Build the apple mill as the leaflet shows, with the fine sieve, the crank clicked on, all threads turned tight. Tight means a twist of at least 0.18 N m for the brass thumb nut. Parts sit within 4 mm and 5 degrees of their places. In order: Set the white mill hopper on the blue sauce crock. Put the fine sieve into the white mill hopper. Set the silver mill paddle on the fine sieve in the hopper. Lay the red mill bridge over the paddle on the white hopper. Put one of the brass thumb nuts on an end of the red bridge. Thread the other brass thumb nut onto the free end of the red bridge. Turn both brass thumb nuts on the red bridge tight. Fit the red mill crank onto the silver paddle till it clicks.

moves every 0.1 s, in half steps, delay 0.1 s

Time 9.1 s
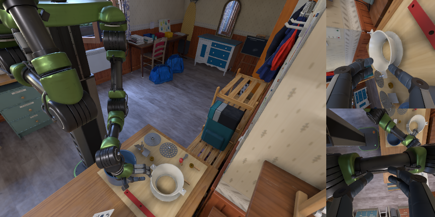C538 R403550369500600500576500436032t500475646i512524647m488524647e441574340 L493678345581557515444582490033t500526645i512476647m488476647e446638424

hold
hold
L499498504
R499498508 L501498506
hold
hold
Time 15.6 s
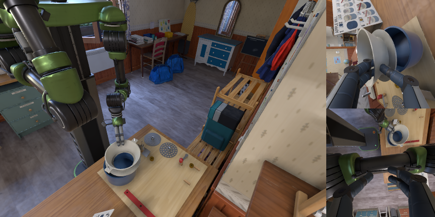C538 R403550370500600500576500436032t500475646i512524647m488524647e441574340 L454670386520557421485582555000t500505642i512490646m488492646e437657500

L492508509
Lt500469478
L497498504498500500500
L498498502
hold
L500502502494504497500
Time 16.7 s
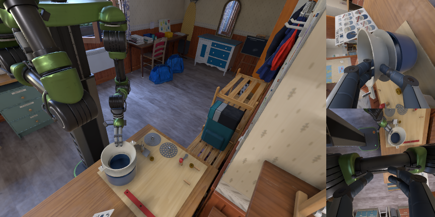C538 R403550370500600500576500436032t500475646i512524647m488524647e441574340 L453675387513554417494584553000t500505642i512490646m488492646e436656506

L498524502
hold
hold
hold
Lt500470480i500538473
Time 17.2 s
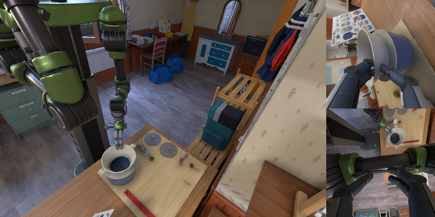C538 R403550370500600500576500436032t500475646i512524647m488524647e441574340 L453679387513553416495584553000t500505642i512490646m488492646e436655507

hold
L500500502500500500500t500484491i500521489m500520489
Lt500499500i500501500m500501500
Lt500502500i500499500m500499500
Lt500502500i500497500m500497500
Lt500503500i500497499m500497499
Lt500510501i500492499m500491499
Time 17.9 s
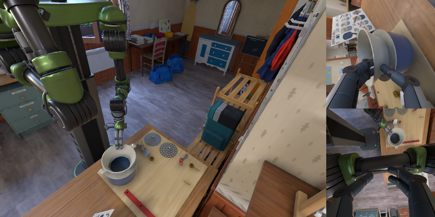C538 R403550370500600500576500436032t500475646i512524647m488524647e441574340 L453679387513554417494584553004t500508642i512487647m488488647e436655507

Lt500519502i500486499m500484499
Lt500516502i500489500m500488500
L497488506
L496470513t500503501i500498500
L496454522500496500500
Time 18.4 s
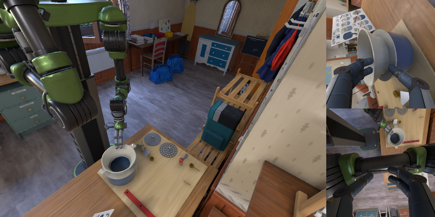C538 R403550370500600500576500436032t500475646i512524647m488524647e441574340 L453678388513554417494584553033t500526645i512475646m488475646e436655508

L500448526500492500500
L511454532502474502500
L528466541504448503500
L545480548503422507500
L558488552498404510500
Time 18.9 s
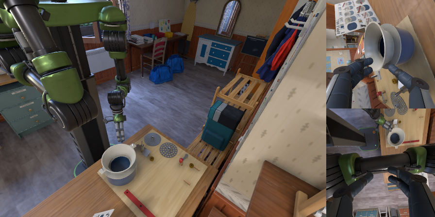C538 R403550370500600500576500436032t500475646i512524647m488524647e441574340 L457670395533555423479583551033t500526645i512475646m488475646e437655509

L564494553491396515500
L568496554488394520500
L568498554485394526500
L570498552485394530500
L570498552482394534500
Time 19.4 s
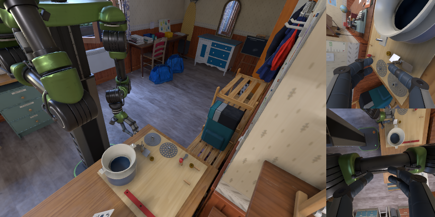C538 R403550370500600500576500436032t500475646i512524647m488524647e441574340 L473669407570560460440579513033t500526645i512475646m488475646e437656506

L570498552480396535500
L572496553477398539500
L572496553477400541500
L574496553475400540500
L576496553475400540500
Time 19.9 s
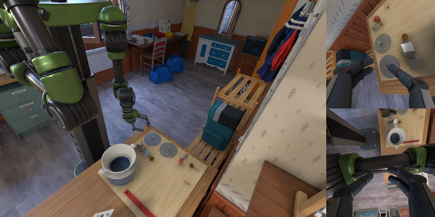C538 R403550370500600500576500436032t500475646i512524647m488524647e441574340 L489669419563577502433556451033t500526645i512475646m488475646e433658495

L576496553473402540500
L576496555471402540500
L576498555471400538500
L577498558474398536500
L577498558476398533500
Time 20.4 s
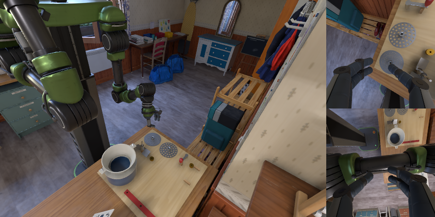C538 R403550370500600500576500436032t500475646i512524647m488524647e441574340 L504669431528594519476526406033t500526645i512475646m488475646e438659483

L577498558479398531500
L577498560481396527500
L577498560484394522500
L573498559484398513500
L566498554484404501500
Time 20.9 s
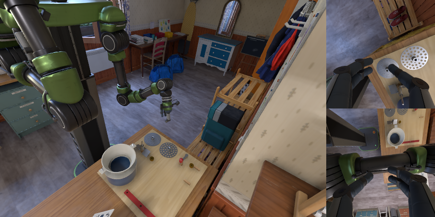C538 R403550370500600500576500436032t500475646i512524647m488524647e441574340 L521669443494599513546514412033t500526645i512475646m488475646e448658479

L553498545487420494500
L539498535491440490500
L525498522495462491500
L512498512499480494500
L503500505
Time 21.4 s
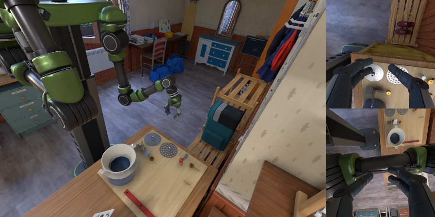C538 R403550370500600500576500436032t500475646i512524647m488524647e441574340 L529669450495600503579506439033t500526645i512475646m488475646e448658480

hold
hold
hold
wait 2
L496498499
hold
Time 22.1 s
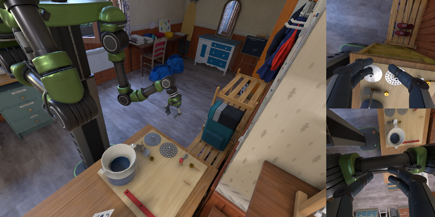C538 R403550370500600500576500436032t500475646i512524647m488524647e441574340 L529669450495600503579506439033t500526645i512475646m488475646e448658480

hold
hold
R509498506511494508500
R523496510525488518500
R542496515547480532500
R560496518565476546500
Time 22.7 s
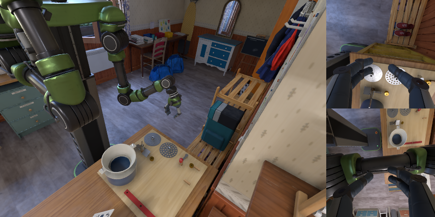C538 R405550371493599508579510439032t500475646i512524647m488524647e442581343 L529669449496600503579506439033t500526645i512475646m488475646e448658480

R578496521578476554500
R587494525585478559500
R595496528587484559500
R603498529587488561500
R612500531584496565500
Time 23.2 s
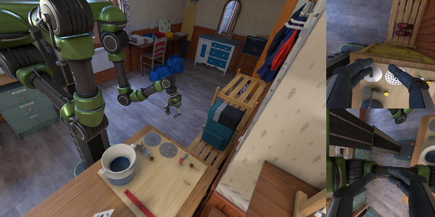C538 R422548377452568556569568476032t500475646i512524647m488524647e440607356 L529669449495600503579506439033t500526645i512475646m488475646e448658480

R623504531582500567500
R636512533579508570500
R646522535575514573500
R652532536567520574500
R654540536559524573500
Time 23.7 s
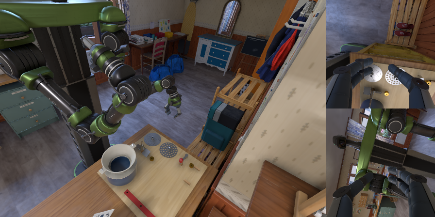C538 R450548384438496578526593526032t500475646i512524647m488524647e431628372 L529669449495600503579506439033t500526645i512475646m488475646e448658480

R652550538549528571500
R648560539541530570500
R643570540531530568500
R637578539526530565500
R631586540520530564500
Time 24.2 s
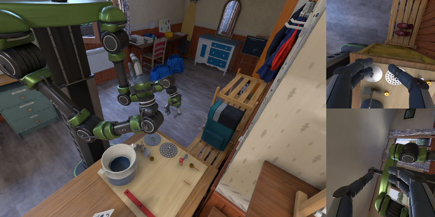C538 R484559392470444577487583555032t500475646i512524647m488524647e421640383 L529669449495600503579506439033t500526645i512475646m488475646e448658480

R625594543514530563500
R618600544508528560500
R612606545504528560500
R604612546500528559500
R598620545496526558500
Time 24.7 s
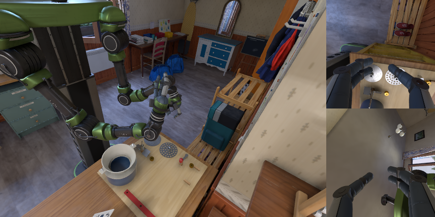C538 R512581401515434573466566567032t500475646i512524647m488524647e414646390 L529669449495600503579506439033t500526645i512475646m488475646e448658480

R590624546492526558500
R581630546488524559500
R573634547484524558500
R565642547482522558500
R555644546480522558500
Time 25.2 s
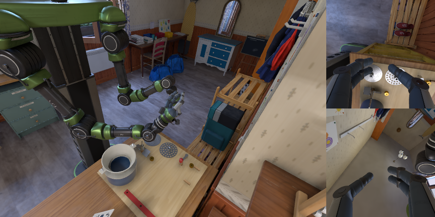C538 R532609411553453571452553570032t500475646i512524647m488524647e408649394 L529669449495600503579506439033t500526645i512475646m488475646e448658480

R545648544476520557500
R535650542472520558500
R526654541470518560500
R514658539467518561500
R505652533466516559500
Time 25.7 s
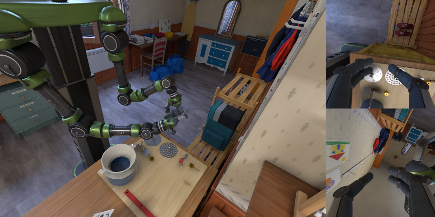C538 R542643421574494567442543569032t500475646i512524647m488524647e403652398 L529669450495600503579506439033t500526645i512475646m488475646e448658480

R495628528467512551500
R488600520472508544500
R485580516476506536500
R484572513478504533500
R471584513471504542500
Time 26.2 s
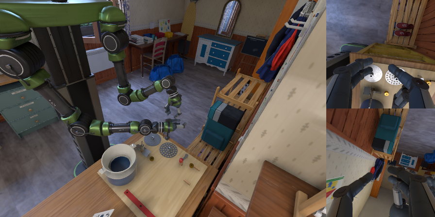C538 R541668425574534558433535565032t500475646i512524647m488524647e401652400 L529669450495600503579506439033t500526645i512475646m488475646e448658480

R455608515460506558500
R429618512449506573500
R405610510444506582500
R384580505441504587500
R368546500442502590500
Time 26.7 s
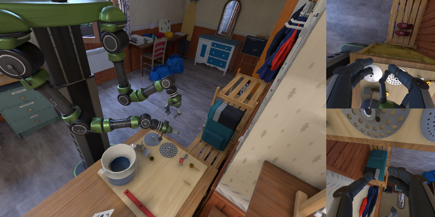C538 R528692428549579536422521559032t500475646i512524647m488524647e402652404 L529669450495600503579506439033t500526645i512475646m488475646e448658480

R368510500450500583500
R380486502460500570500
R404472504473500554500
R431472502481500539500
R455480503490500525500
